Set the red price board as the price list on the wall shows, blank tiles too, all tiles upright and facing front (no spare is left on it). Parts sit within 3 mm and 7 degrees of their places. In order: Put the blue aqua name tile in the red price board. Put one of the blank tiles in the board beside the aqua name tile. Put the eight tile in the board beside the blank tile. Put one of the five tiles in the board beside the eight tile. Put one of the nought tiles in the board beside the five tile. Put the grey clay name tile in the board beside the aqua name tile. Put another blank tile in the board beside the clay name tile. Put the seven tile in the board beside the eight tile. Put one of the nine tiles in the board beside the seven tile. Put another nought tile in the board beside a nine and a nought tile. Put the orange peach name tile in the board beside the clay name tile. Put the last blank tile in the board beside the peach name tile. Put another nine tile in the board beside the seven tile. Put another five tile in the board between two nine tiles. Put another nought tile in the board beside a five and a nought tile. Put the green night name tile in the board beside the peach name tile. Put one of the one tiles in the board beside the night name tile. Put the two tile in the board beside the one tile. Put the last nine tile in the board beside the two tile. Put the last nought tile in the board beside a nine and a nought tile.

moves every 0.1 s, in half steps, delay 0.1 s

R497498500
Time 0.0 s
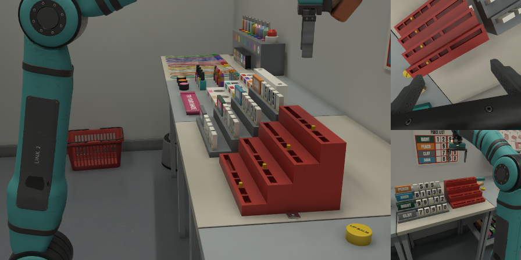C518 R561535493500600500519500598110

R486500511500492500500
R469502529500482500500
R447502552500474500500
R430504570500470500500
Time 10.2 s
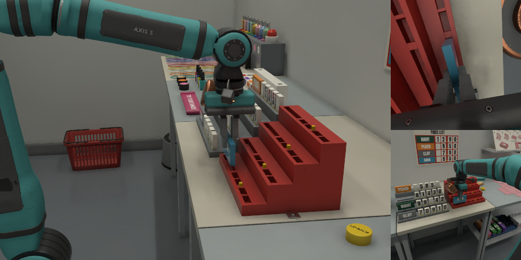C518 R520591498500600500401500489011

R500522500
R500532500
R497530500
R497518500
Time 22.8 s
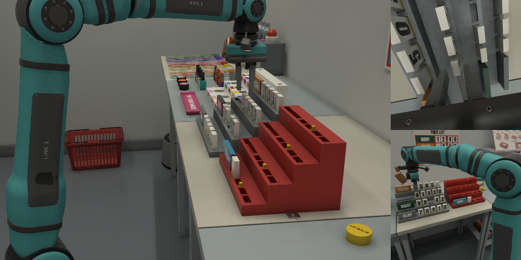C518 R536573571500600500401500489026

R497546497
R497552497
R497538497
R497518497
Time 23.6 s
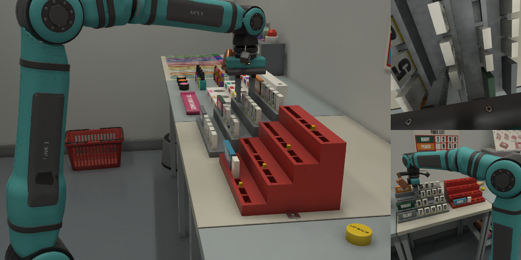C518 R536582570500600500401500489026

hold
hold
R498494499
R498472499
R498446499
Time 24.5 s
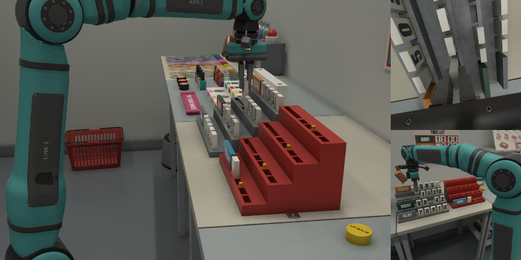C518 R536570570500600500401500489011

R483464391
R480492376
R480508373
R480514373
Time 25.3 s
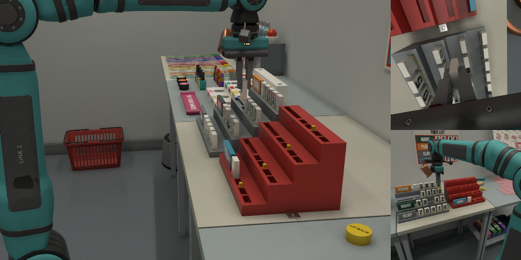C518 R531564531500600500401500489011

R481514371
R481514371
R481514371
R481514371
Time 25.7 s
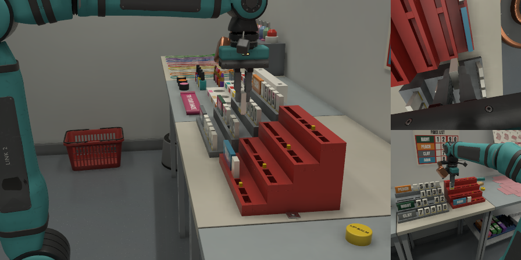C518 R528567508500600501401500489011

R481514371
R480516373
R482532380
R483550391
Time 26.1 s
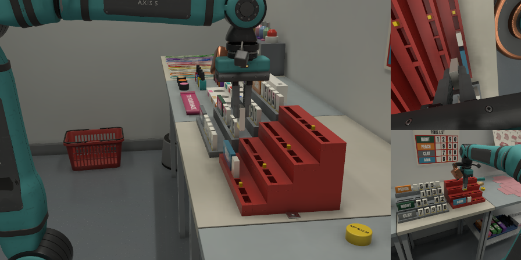C518 R525570485500600501401500489011

R489574424
R493590461
R497588487
R498570499
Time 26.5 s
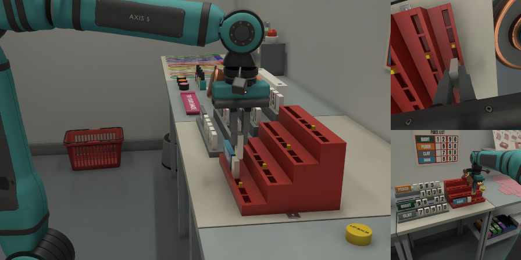C518 R523582470500600500401500489011

R497540500
hold
hold
hold
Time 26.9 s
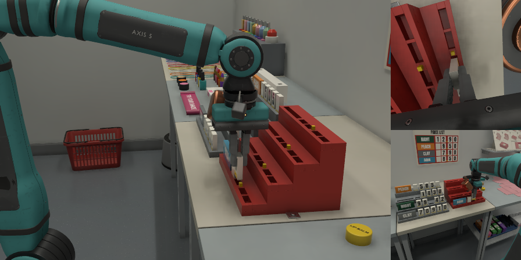C518 R523591470500600500401500489011

hold
hold
R499498502
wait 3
R500510500
R500522500
R498532499
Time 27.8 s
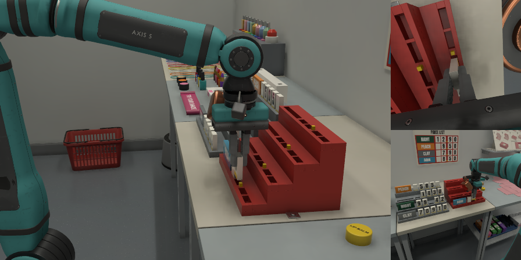C518 R523592470500600500401500489011

R498528499
R497518500
hold
hold
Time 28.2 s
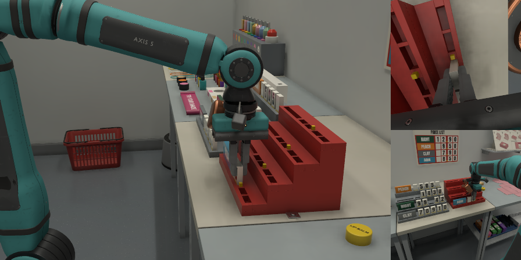C518 R523597470500600500401500489011

hold
R497498500500500500515
hold
hold
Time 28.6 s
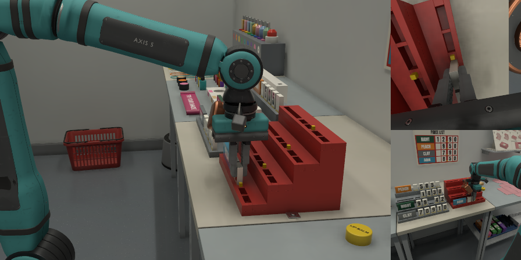C518 R523597470500600500401500489021

hold
R500486500
R500462500
R504438514
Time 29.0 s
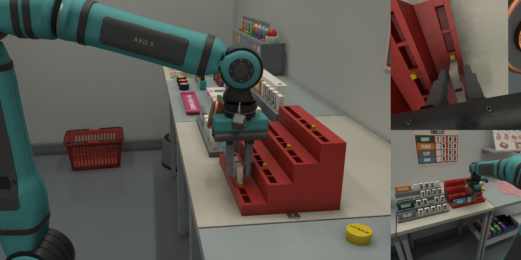C518 R523596470500600500401500489026

R510424539
R520426568
R528436592
R532448606
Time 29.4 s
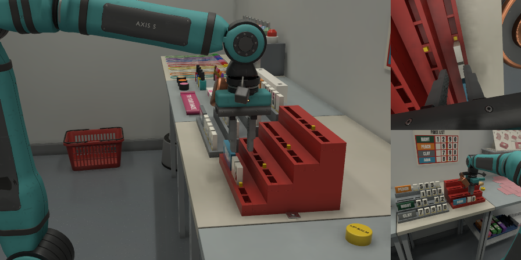C518 R525584478500600500401500489026

R533458615
R535464616
R535466616
R536468617
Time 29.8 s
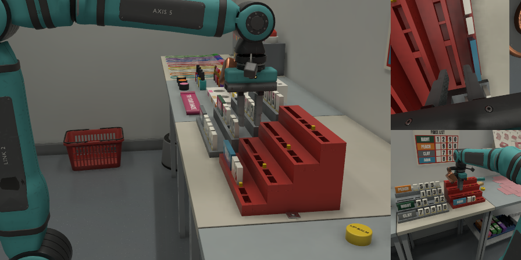C518 R532576498500600499401500489026

R536468617
R535468619
R535468616
R535470616
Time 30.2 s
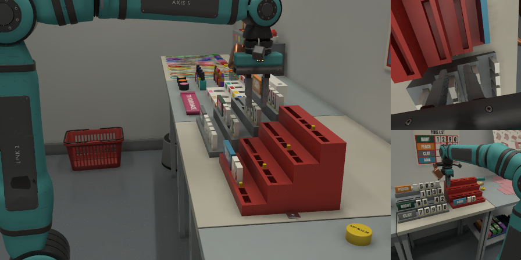C518 R538571519500600499401500489026

R536470617
R536472617
R536474617
R534478613
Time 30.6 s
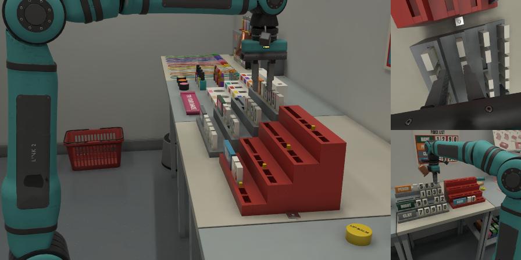C518 R545566540500600499401500489026

R531482608
R526492591
R520506568
R511512540
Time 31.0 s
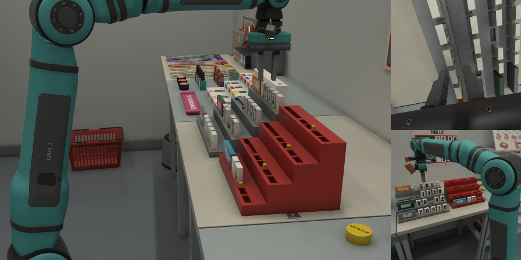C518 R550564558500600499401500489026

R505508519
hold
hold
hold
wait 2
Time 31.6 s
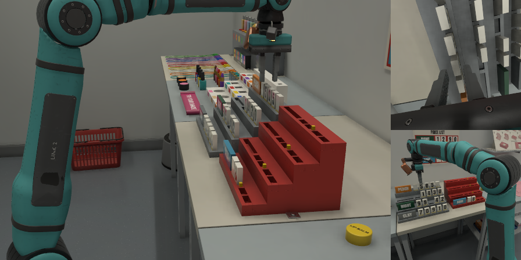C518 R552566562500600500401500489026

R495496496
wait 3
R498498499
hold
R498502499
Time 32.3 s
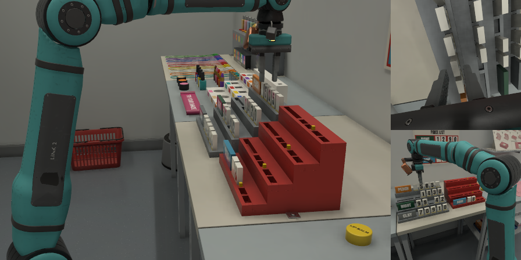C518 R551566562500600500401500489026

R497522497
R497544497
R497548497
R498538499
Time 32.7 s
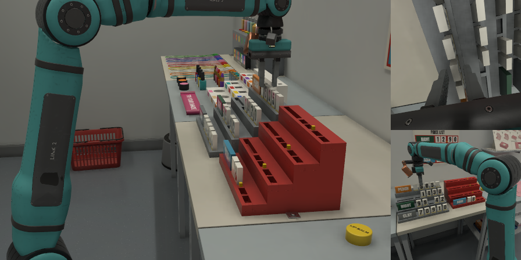C518 R551571562500600500401500489026

R498518499
hold
hold
R497496497501500498474
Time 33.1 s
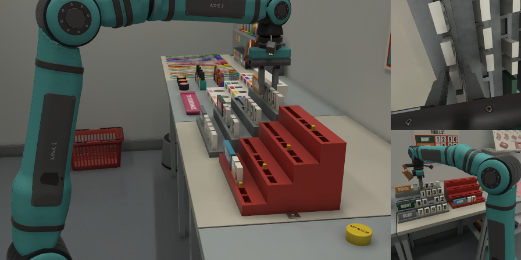C518 R551575562500600500401500489026

hold
hold
hold
R498492499
R498470499
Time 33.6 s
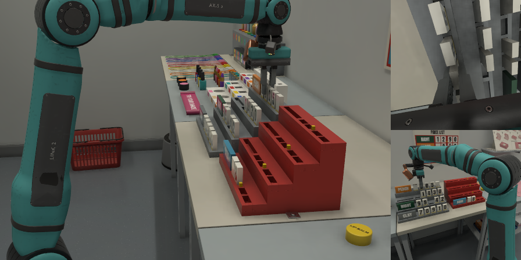C518 R551575562500600500401500489011

R498442499
R495412496
R493396487
R484410453
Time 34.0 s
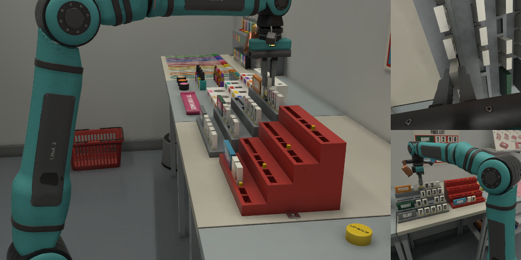C518 R551566562500600500401500489011

R476442416
R467480385
R465508376
R463522374
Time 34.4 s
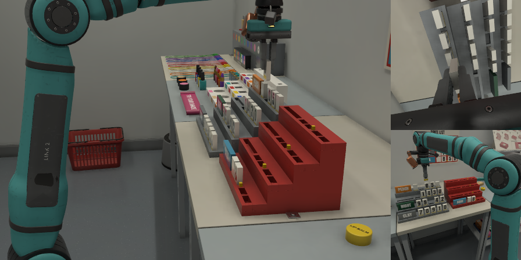C518 R548555550500600501401500489011

R463528374
R463528374
R464528373
R464526373
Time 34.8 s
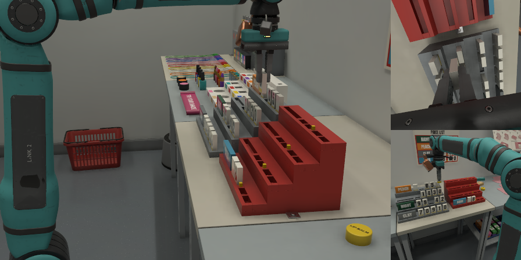C518 R542560528500600501401500489011

R464526373
R463526374
R463528374
R464528373
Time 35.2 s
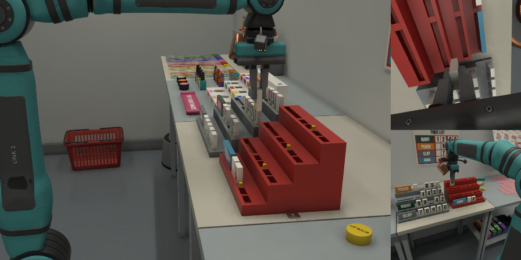C518 R537565505500600501401500489011

R464528373
R464526373
R464528373
R465534376
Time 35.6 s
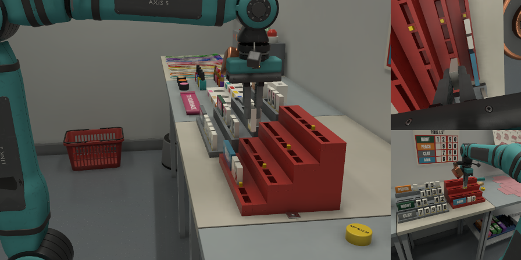C518 R531570483500600501401500489011

R467542383
R474562409
R484580441
R491582472
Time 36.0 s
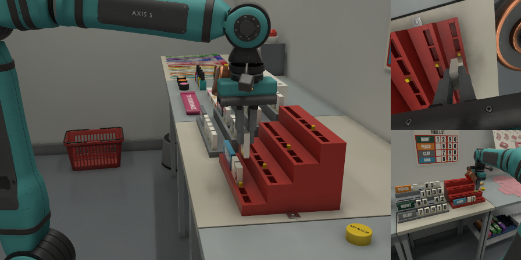C518 R525578462500600501401501489011

R496568492
R498540499
hold
hold
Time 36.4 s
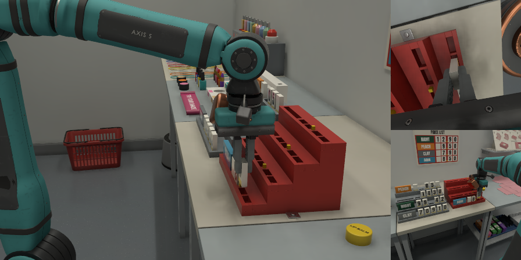C518 R524591458500600500401500489011

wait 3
R499498502
hold
hold
R499510502
R499524502
R497532500
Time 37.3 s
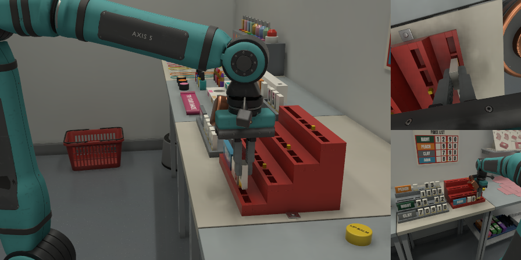C518 R524592459500600500401500489011

R497530500
R497518500
hold
hold
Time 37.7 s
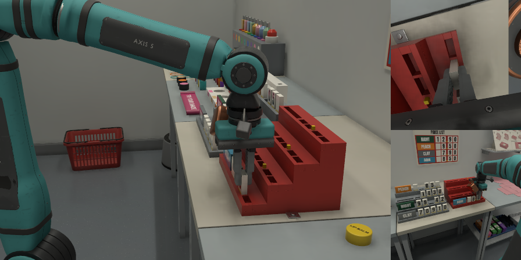C518 R524597459500600500401500489011

hold
hold
R498498499500500500515
hold
hold
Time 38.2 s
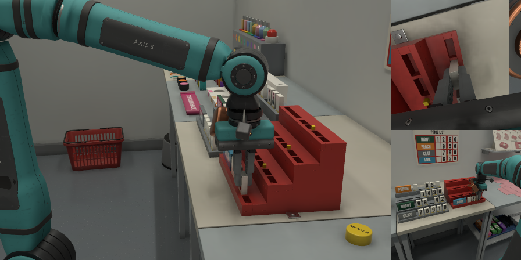C518 R524598459500600500401500489019

hold
R499484502
R499458502
R495436516
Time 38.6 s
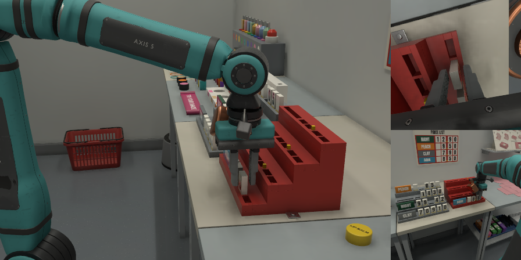C518 R524596459500600500401500489026

R492426542
R485442578
R481466606
R476488625
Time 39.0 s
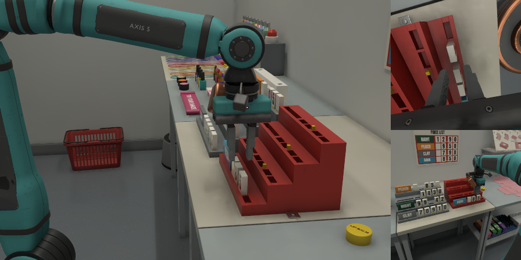C518 R523585467500600500401500489026

R474500631
R474504633
R477504633
R477504633
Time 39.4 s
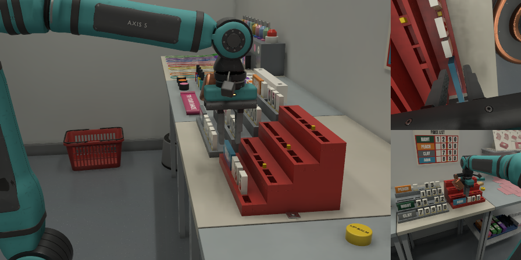C518 R518585490500600499401500489026

R475504635
R475506629
R475510622
R479514604
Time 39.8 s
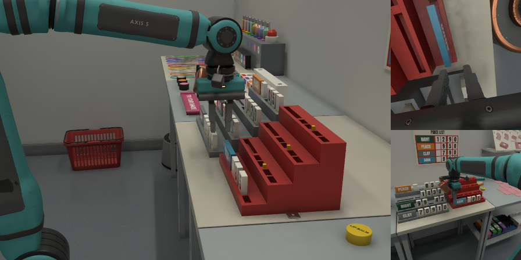C518 R514586513500600499401500489026

R483518581
R488516552
R494510526
hold
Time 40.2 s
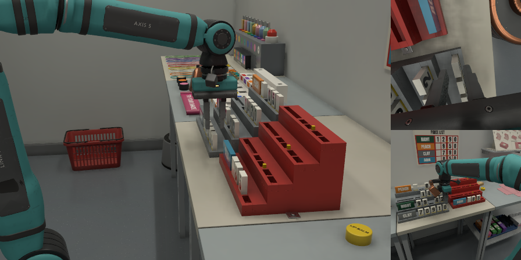C518 R512589527500600499401500489026

hold
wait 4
R497498497
hold
hold
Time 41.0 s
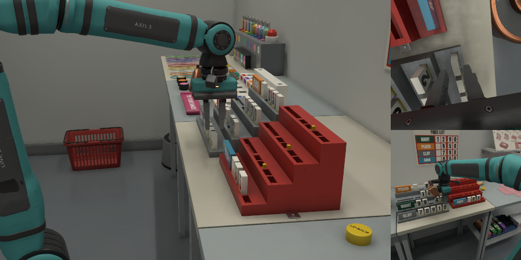C518 R512589527500600500401500489026

hold
R498524499
R498546499
R497552500
R497538500
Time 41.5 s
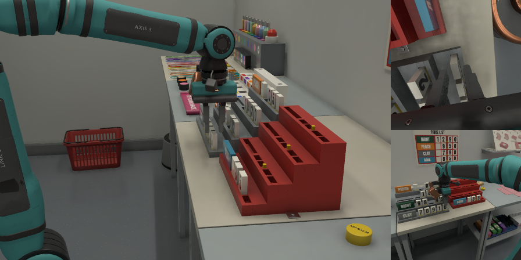C518 R512593527500600500401500489026

R497518500
hold
R498500499
R498498499500500500474
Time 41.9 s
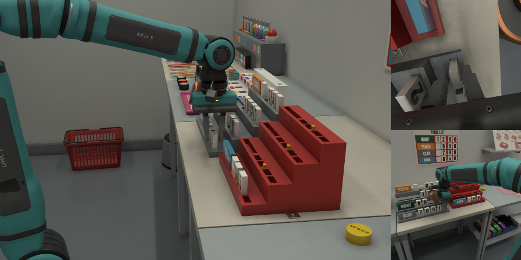C518 R512598527500600500401500489026

hold
hold
hold
R498494499
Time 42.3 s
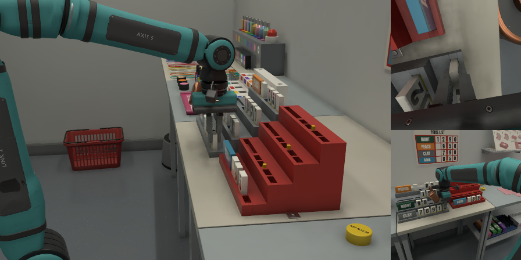C518 R512599527500600500401500489011

R498470499
R499444494
R502416476
R506404451
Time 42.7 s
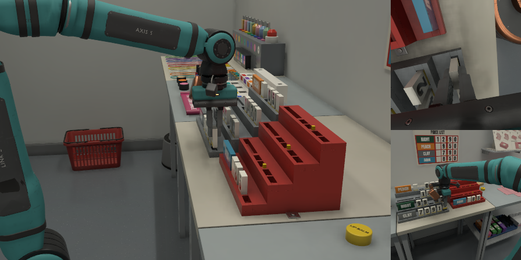C518 R512593527500600500401500489011

R512410419
R516426395
R517448377
R519462369
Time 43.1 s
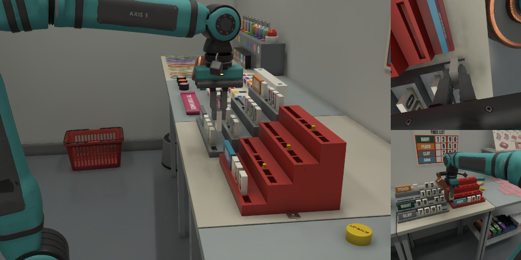C518 R514578513500600501401500489011

R520476364
R522484363
R522490363
R520492361
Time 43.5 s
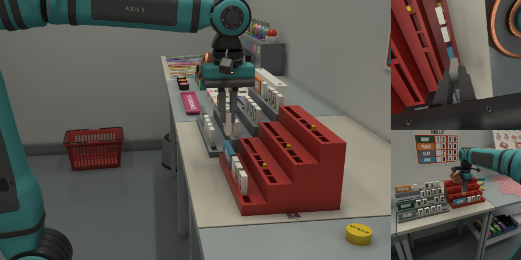C518 R519574489500600501401500489011

R520494361
R520496361
R522508366
R519528376
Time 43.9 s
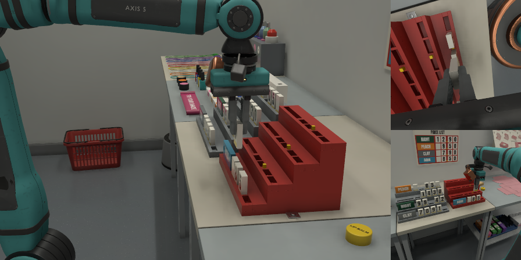C518 R523573465500600501401500489011

R514560410
R505586450
R502590481
R498574496
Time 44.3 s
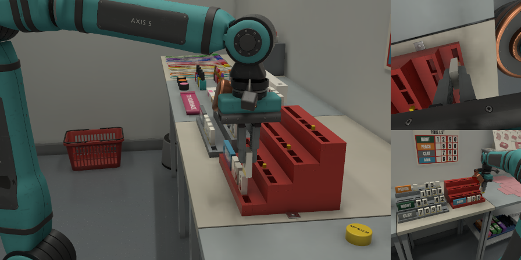C518 R525584450500600501401500489011

R497544500
hold
hold
R500498500
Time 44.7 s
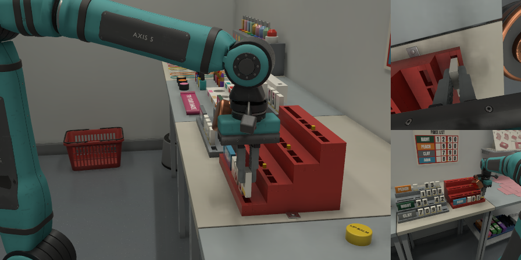C518 R525592450500600500401500489011

hold
hold
hold
R497510500
R497522500
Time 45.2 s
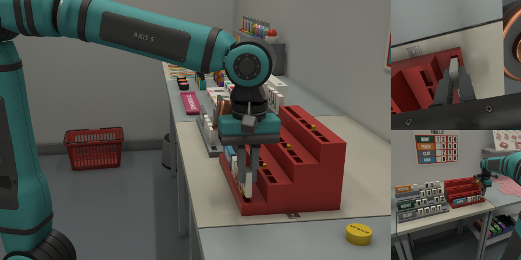C518 R525592450500600500401500489011

R497532500
R499528502
R499518502
hold
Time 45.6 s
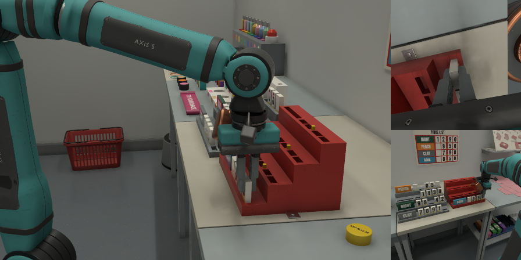C518 R525597450500600500401500489011

R498500499
hold
hold
R499498502500500500515
